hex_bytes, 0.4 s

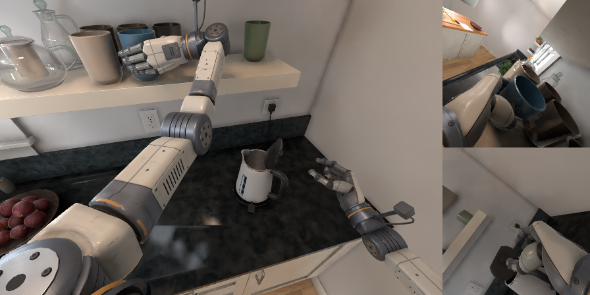R 288 397 366, -76 -8 64, 65 -3 76, 26, tips 15 18 124, 15 75 125, 6 44 74, -10 40 66, -22 39 59. L -223 128 555, -75 23 62, 64 -2 77, 84, tips 15 0 125, 21 -102 126, 4 -96 125, -13 -97 122, -27 -95 107. Camera 707, 0 66 75, 100 0 0

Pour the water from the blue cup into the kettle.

800800800800800800B9A8008008008008008008008008008008008008008008008DA80878F7D87F681247B80080080080080080080080080080C800804800800800
